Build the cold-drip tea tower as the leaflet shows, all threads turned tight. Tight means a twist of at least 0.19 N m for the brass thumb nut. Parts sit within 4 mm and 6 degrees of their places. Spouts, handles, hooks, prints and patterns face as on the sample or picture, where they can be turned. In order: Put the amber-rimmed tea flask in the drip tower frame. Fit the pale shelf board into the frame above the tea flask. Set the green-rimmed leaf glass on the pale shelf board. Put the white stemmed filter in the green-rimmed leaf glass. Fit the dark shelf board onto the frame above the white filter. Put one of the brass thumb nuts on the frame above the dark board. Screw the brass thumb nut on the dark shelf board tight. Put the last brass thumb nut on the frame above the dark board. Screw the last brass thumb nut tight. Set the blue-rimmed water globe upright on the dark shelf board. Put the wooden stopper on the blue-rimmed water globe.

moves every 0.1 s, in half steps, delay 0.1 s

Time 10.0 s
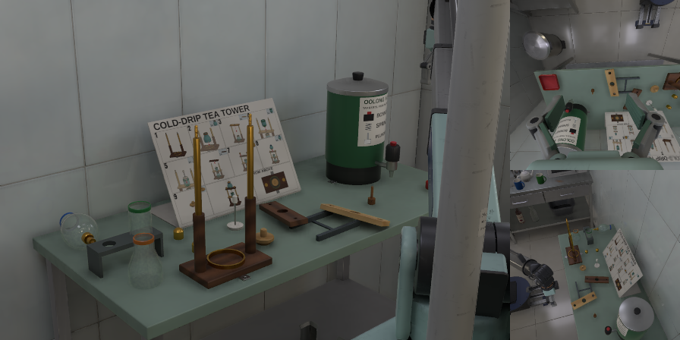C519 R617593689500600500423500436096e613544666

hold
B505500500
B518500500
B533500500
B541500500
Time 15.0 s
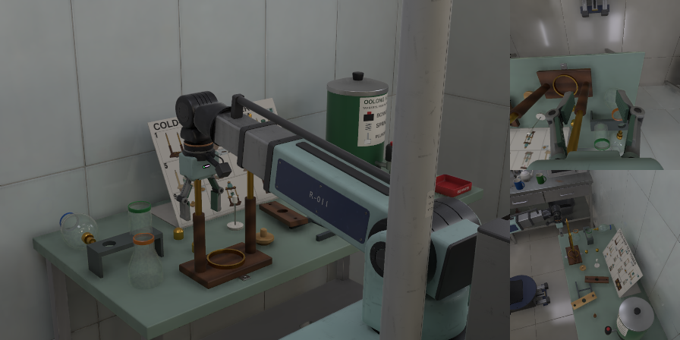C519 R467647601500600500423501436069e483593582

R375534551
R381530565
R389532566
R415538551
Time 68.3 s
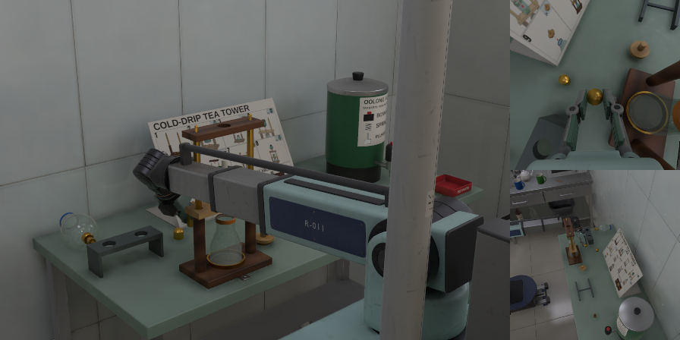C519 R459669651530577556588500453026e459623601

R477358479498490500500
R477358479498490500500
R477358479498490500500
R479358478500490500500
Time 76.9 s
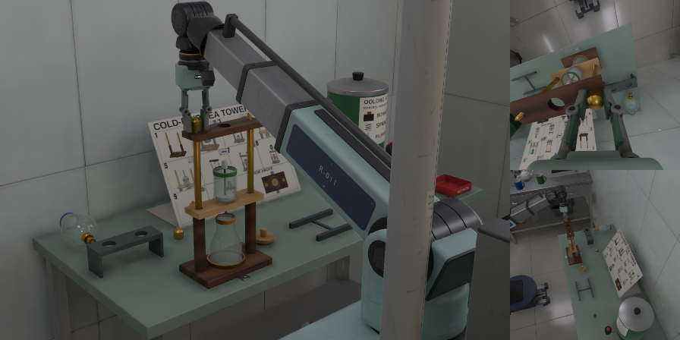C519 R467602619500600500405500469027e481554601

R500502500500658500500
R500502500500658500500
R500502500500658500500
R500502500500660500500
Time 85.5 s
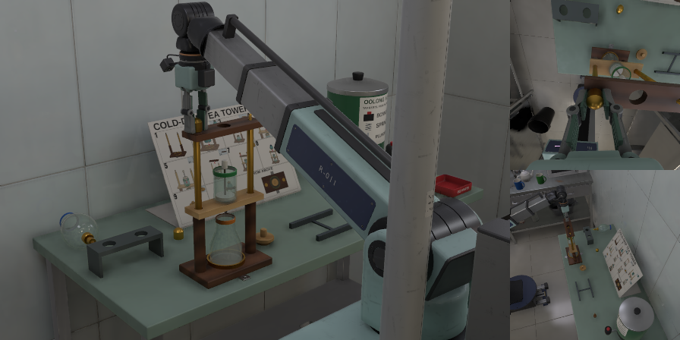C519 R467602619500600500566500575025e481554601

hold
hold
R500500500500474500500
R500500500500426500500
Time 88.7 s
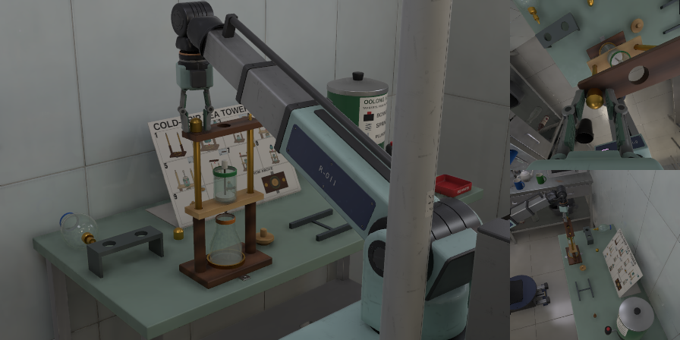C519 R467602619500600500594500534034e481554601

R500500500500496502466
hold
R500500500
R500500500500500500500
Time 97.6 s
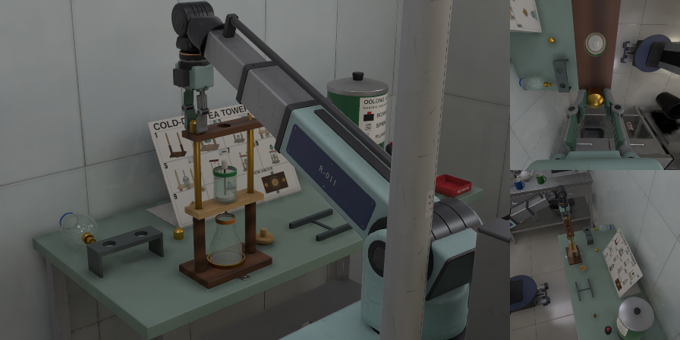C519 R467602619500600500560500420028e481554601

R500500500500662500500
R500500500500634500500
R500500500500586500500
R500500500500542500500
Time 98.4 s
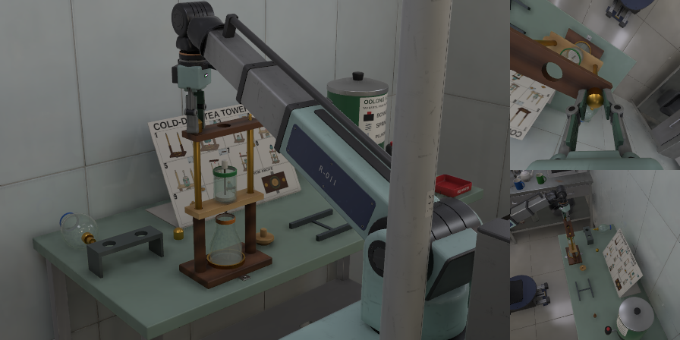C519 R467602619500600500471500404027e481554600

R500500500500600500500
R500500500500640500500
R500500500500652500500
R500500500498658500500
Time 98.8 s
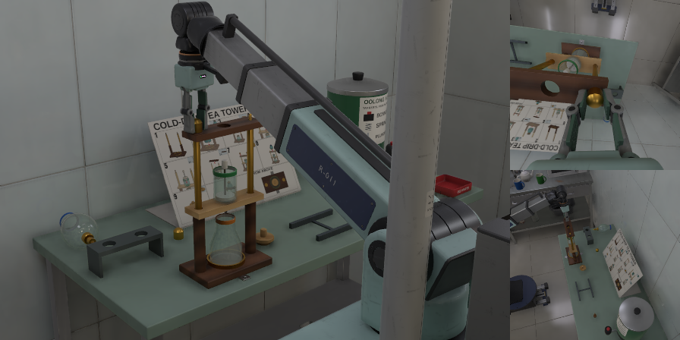C519 R467602620500600501427500432027e481554600

R500502500498660500500
R500502500500660500500
R500502498500652500500
R500500498500612500500
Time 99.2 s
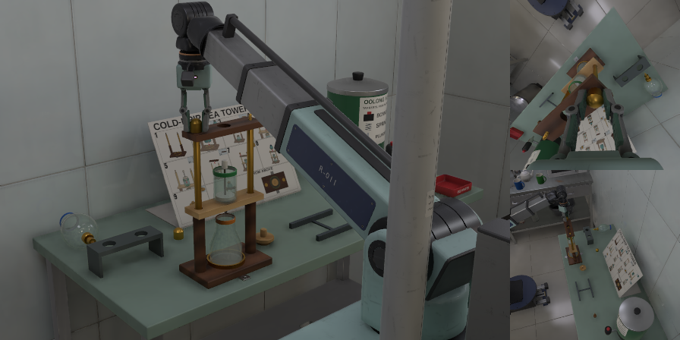C519 R467602619500600500401500514028e481554601

R500500500
hold
R500500500500508500500
hold
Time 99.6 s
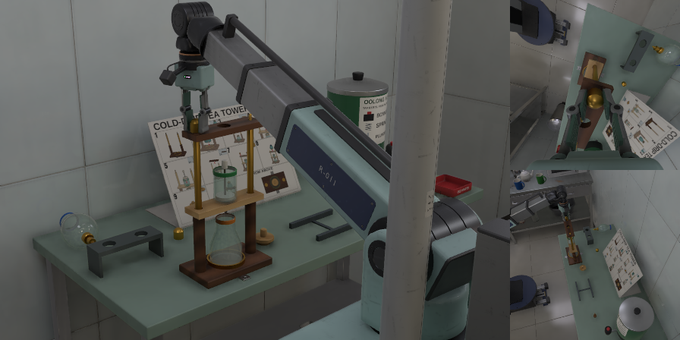C519 R467602619500600500413500549026e481554601

hold
hold
R500500500500548500500
R500500500500598500500
R500500500500638500500
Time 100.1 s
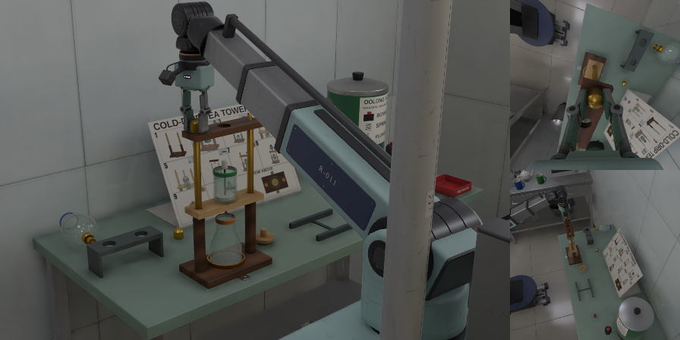C519 R467602619500600500416500554026e481554601

R500500500500654500500
R500500500500660500500
R500500500500660500500
R500500500500660500500
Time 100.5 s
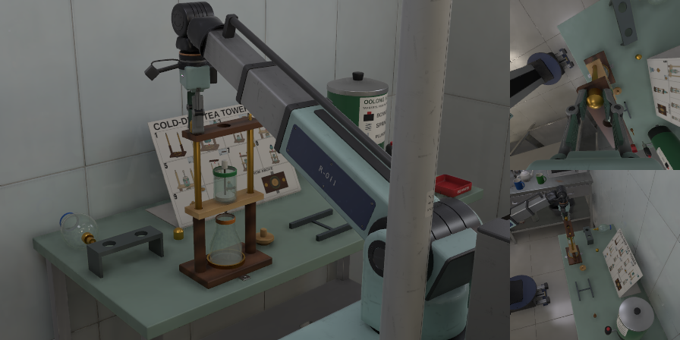C519 R467602619500600500480500598026e481554601

R500500500500652500500
R500500500500610500500
hold
R500500500500524500500
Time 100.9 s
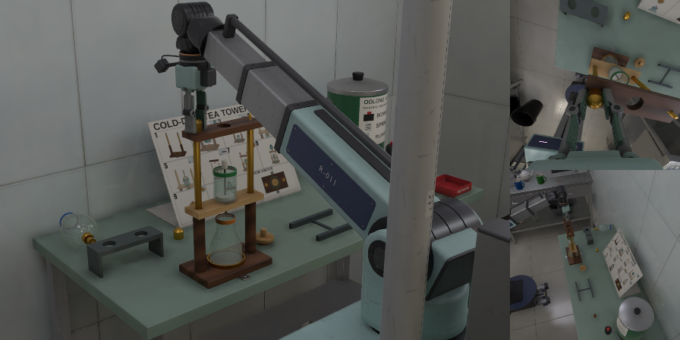C519 R467602619500600500558500581026e481554601

hold
hold
hold
R500500500500504500511
hold
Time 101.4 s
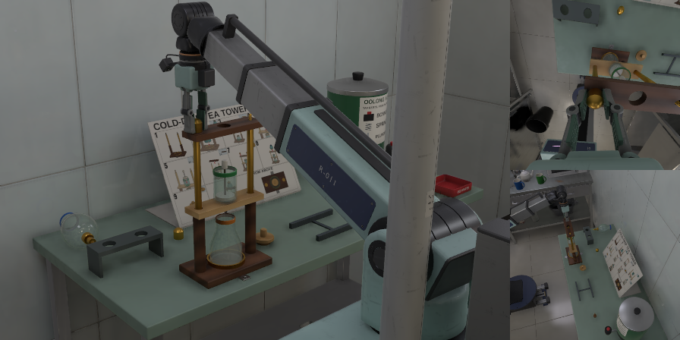C519 R467602619500600500565500576026e481554601

hold
hold
hold
hold
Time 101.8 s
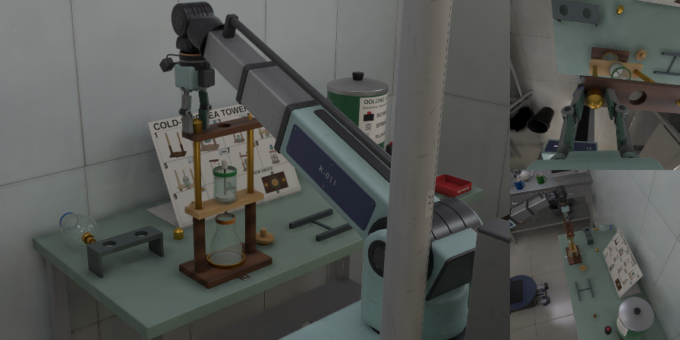C519 R467602619500600500566500575037e481554601

R500488500
R500468500
R489454507502494496503
R466454522503484492500
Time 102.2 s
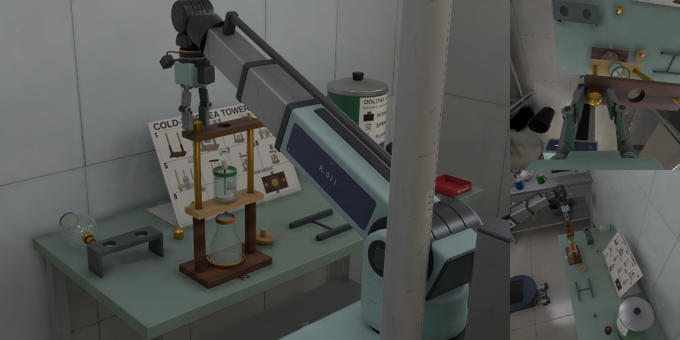C519 R467599620500600500566500575037e481553601

R439472542506470485508
R416500558510458479500
R414534571509452473500
R426566573509450471500
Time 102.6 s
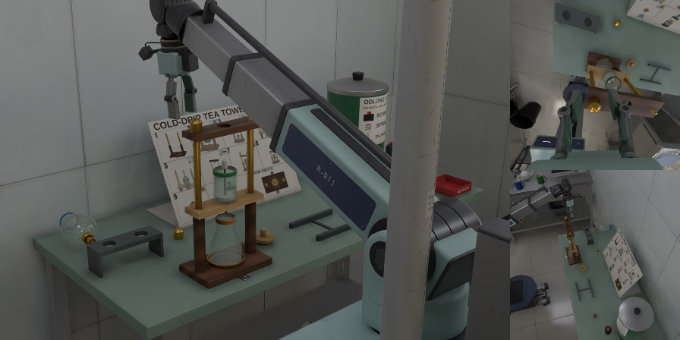C519 R457596626508600505552492585045e470548605

R448592573507450471500
R468610568505454473500
R482618565503456473503
R487622562503460473500
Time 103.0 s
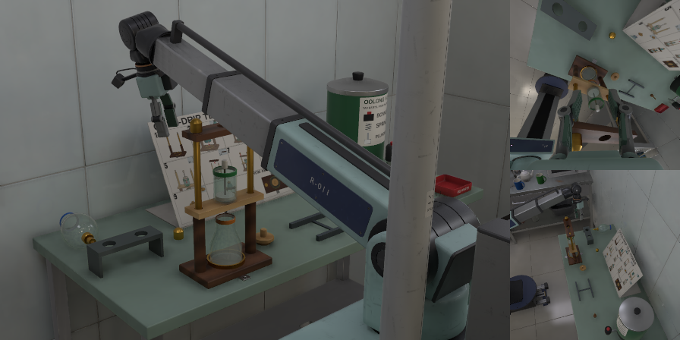C519 R449610638522597512525482595045e453560613

R489622562501460474500
R489622562501460474500
R489622562499460472500
R489622562497462472500
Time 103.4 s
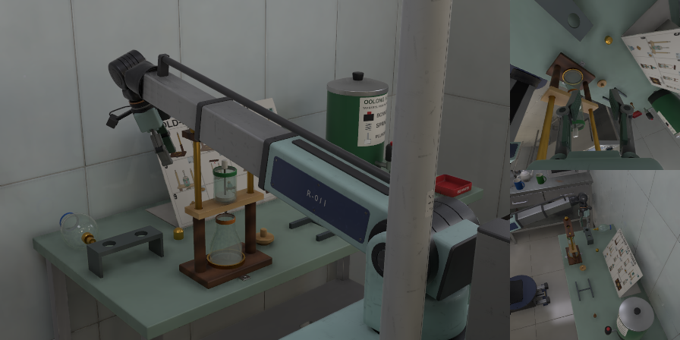C519 R447631649533592519499480598048e445580619

R489622562496462470500
R491622561494464470500
R491624561494464470500
R489624562492464471500
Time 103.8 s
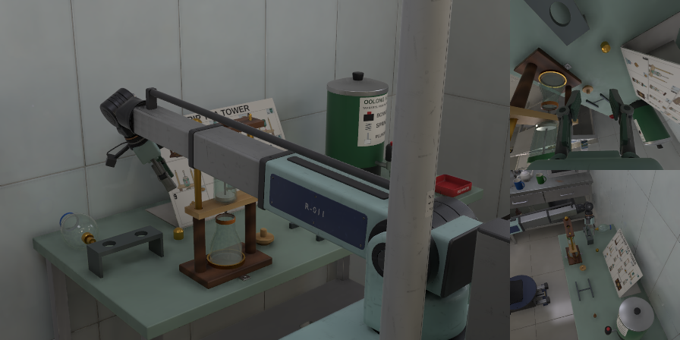C519 R445651659544586525475485596048e438600625

R489622562492466469500
R491618560490468469500
R496606549493474475500
R502586536494482485500
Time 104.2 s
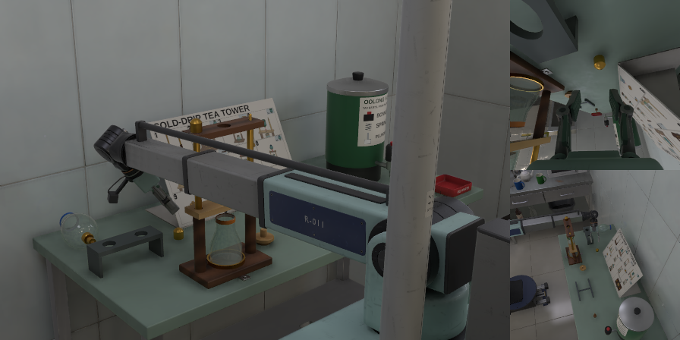C519 R444671669554579530456496590048e431622633

R507560521497490492500
hold
R502514504
hold
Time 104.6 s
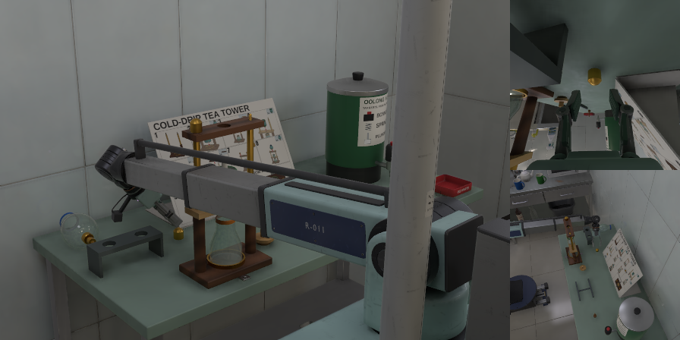C519 R445681673556577532450500587048e429634636

hold
hold
R504514502
R511530505
R513544507
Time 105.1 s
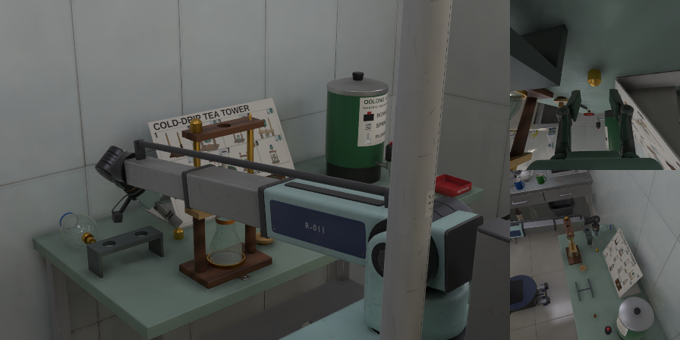C519 R445681673556577532450500587048e430635636

R515546508
R511538507
R509528505502500500500
hold
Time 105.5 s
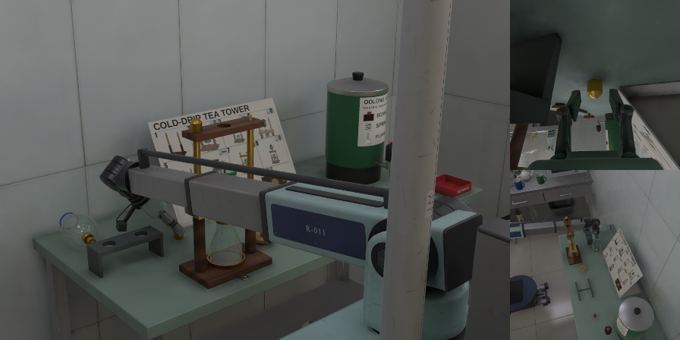C519 R447689674556577532450500587048e431641637

hold
R502504500
R500502500500500500495
hold
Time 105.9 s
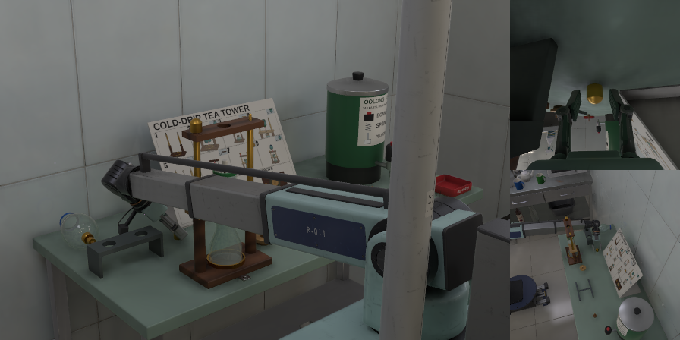C519 R448690674556576533450499587048e432643637

R500500500
hold
R500500500500500500460
R500500500500500500460
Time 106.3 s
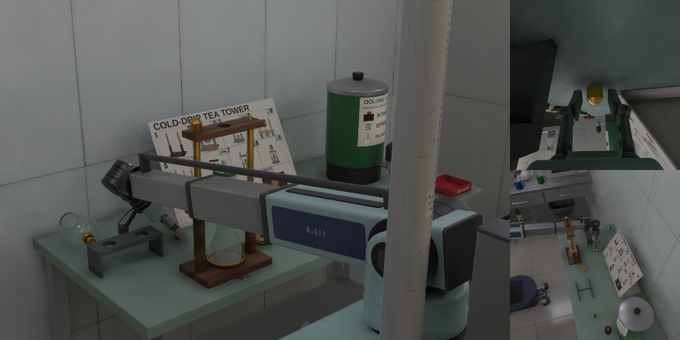C519 R448691674556576533450499587043e432643637

R500500500500500500468
hold
hold
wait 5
R500480498
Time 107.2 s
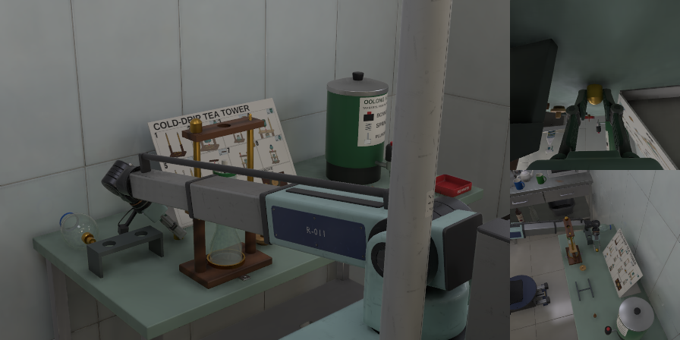C519 R448691674556576533450499587026e432643637

R495456493498500500500
R487426477498498500500
R477408458496494500500
R471392445490488503500
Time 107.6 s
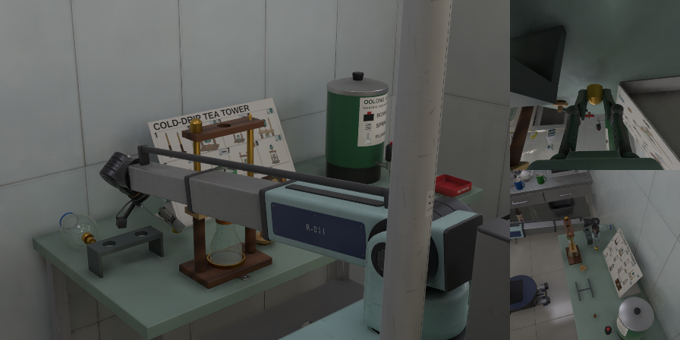C519 R446683672555577532450500586026e432638636

R473384441484478504500
R481376446475464507500
R490372453467450510500
R499368460461436513500
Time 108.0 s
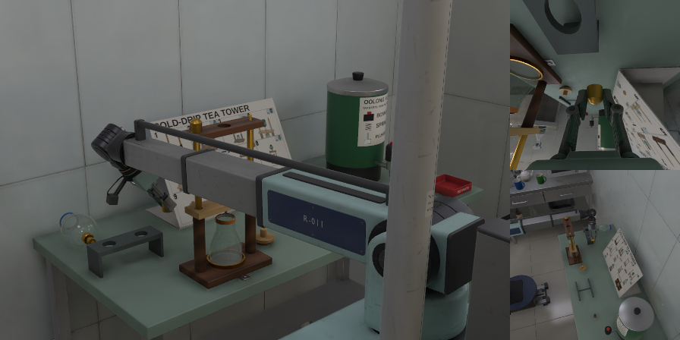C519 R442664663549581532438507578026e431620628

R504366465461428515500
R506366469464424516500
R506366469468420518500
R506364469472418517500
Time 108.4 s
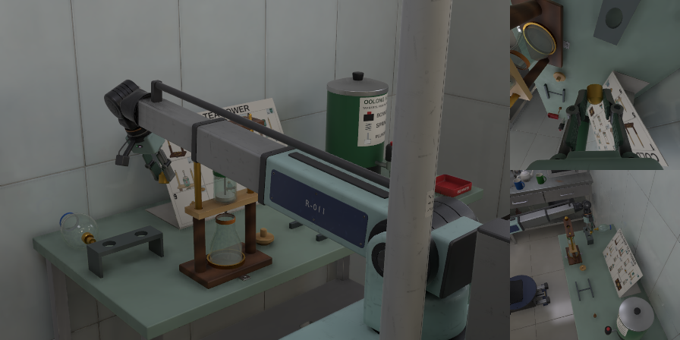C519 R443642657529591529412514545026e441595623

R510366469478414519500
R521372471482412520500
R535384474489412522500
R553398475491410523500
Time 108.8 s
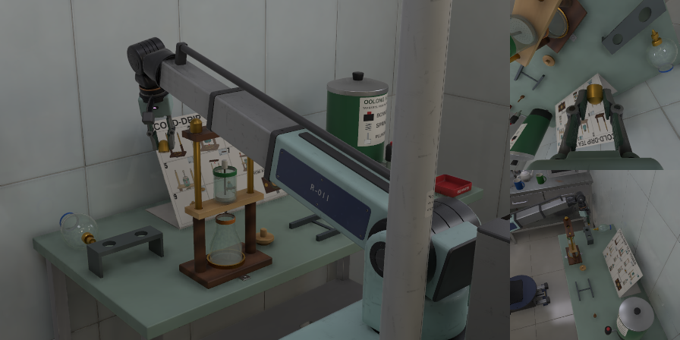C519 R445620652505597525400506497026e455573620

R570412477495410523500
R588428481499410524500
R603440484503412526500
R613450486507412527500
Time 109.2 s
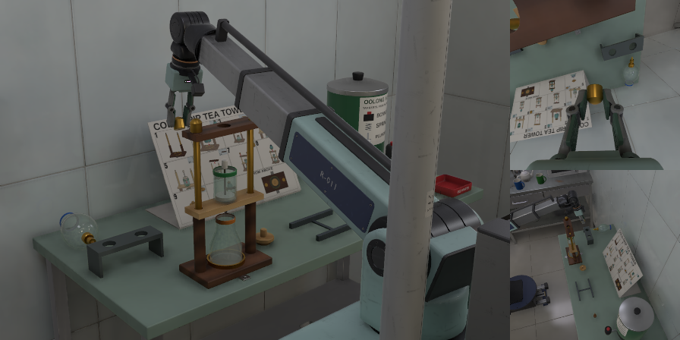C519 R457606649481596518415492448026e477560618

R619454488514412529500
R621456487518414532500
R621456487524416533500
R621454487528420535500
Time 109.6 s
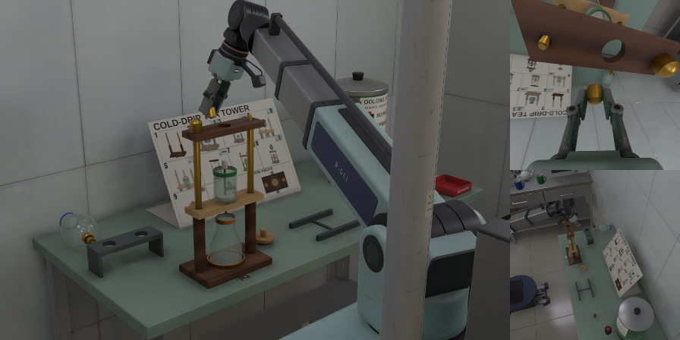C519 R476598646458590509452486414026e505556619

R615458488530424535500
R596472490528438531500
R572488493523454523500
R542498495514474514500
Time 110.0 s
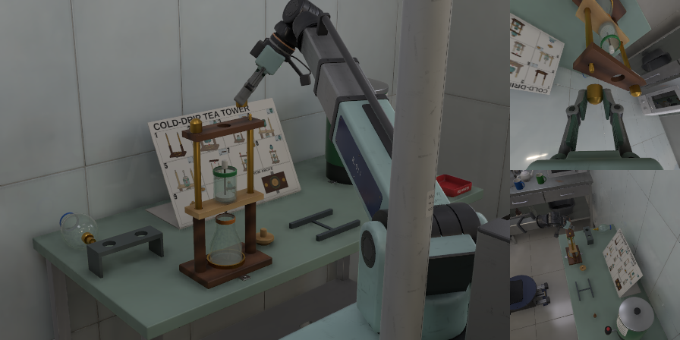C519 R494592645439579502492496400026e532556621

hold
hold
hold
hold
R500512502500500498500
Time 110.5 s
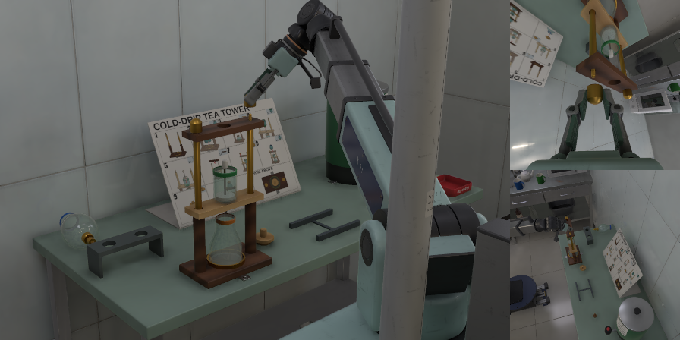C519 R498592644435576500500500400026e539558621

R500520504
R500526504
R500524502
R500524500
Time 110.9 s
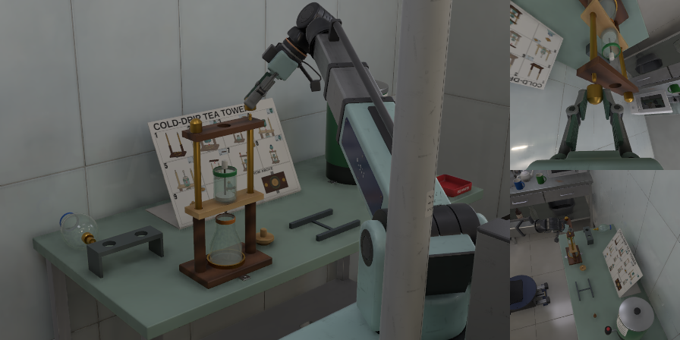C519 R498595645436577500500500400026e539560621

R500522500
R500522500
R500520500
R500514500
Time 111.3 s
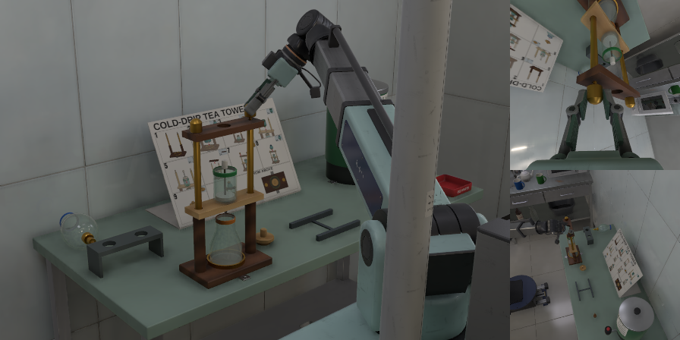C519 R498598645436577500500500400026e539563621

R500508500500506500500
R500508500500536498500
R500510498500574498500
R500510498500604498500
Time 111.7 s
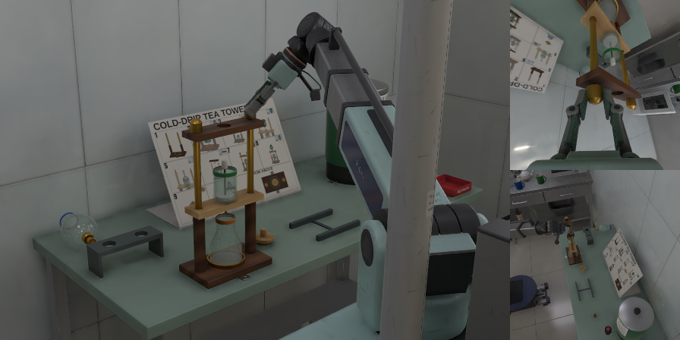C519 R498599644436576503495500400026e539564620

R498510496500618498500
R498510498500620500500
R498510498500620500500
R496510498502620500500
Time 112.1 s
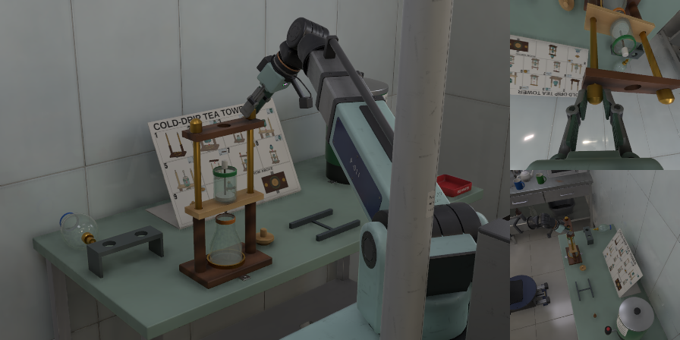C519 R498599644450577539438500421026e532565599

R496510498502622500500
R496510500500622500500
R496508500500622500500
R496508502500622500500
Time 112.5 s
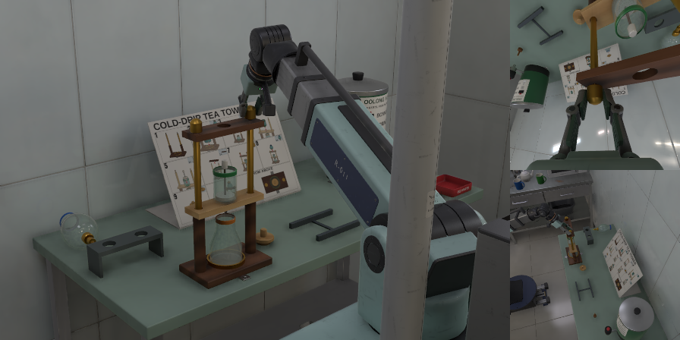C519 R497599644486577563402500478026e515565587

R496508502500622500500
R496508502500622500500
R497508504500622500500
R497508504500622498500
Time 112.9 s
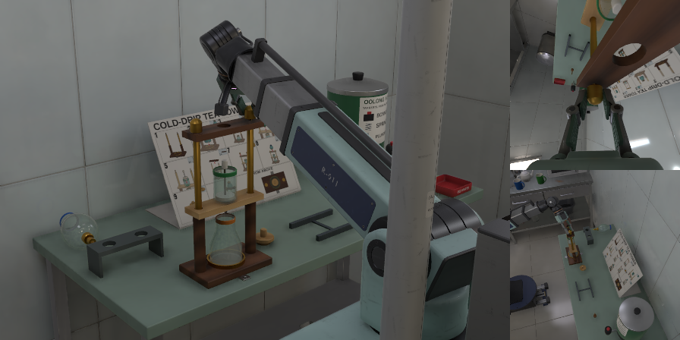C519 R496599644529577557411500545026e493565592

R498508504500616498500
R498508504500584498500
hold
R500508502500518500500
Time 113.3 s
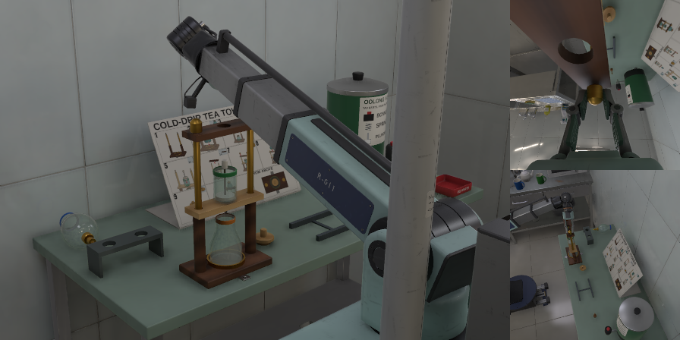C519 R496599644556576532451500587026e477564609

hold
hold
hold
R500508502498500500512
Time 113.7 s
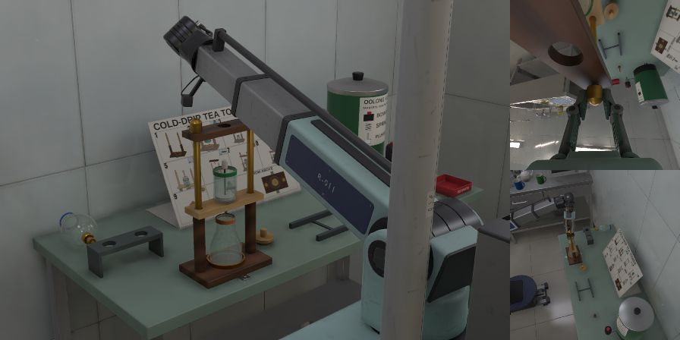C519 R496600644560576524463500593026e475564611

hold
hold
hold
R502498498495476507500
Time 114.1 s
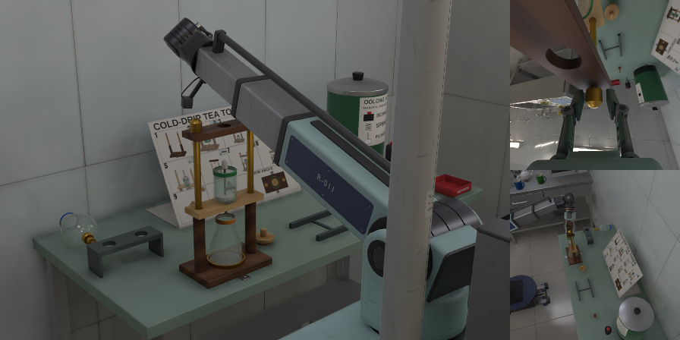C519 R496601644560576524463501593038e475565611

R502500500486432520500
R506502497475392529500
R506502497468370534500
R504502500461360529500
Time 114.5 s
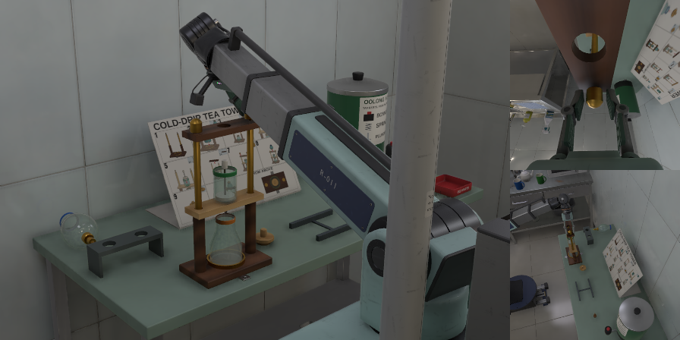C519 R496601644540585536430503572038e484562606

R502502502456358521500
R500502502453356512500
R500504502450356502500
R498504502450356490500
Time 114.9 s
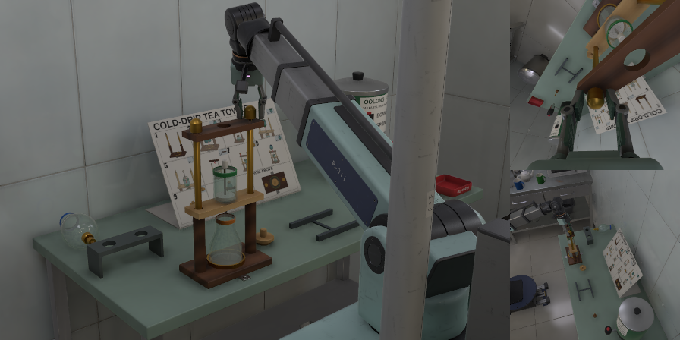C519 R497601644502596528400502499038e504557606

R500504502453356481500
R498504502465356478500
R500502500480356482500
R500500500491356491500
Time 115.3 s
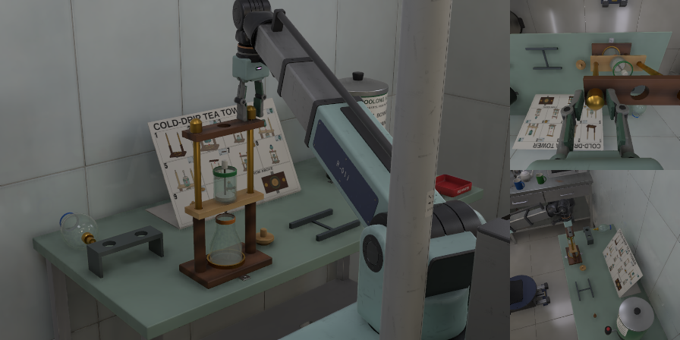C519 R497602645499600503433501426038e507554621

R500500498498356496500
R500500500498356500500
R500500500498356500500
R500500500500356500500
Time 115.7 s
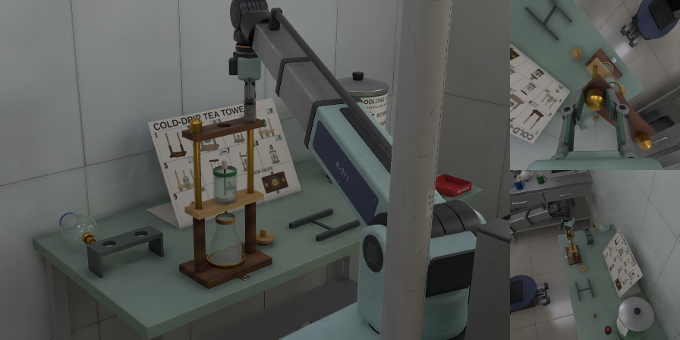C519 R497602645500600500508500400038e506554623

R500500500500356500500
R500500500500356500500
R500500500500356500500
R500500500500356500500
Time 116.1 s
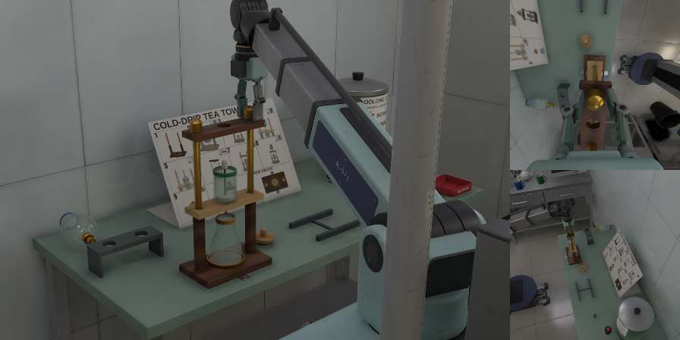C519 R497602645501600500578500438038e506554623

R500500500500356500500
R500500500498380500496
R500500500498424500500
R500500500500464500500
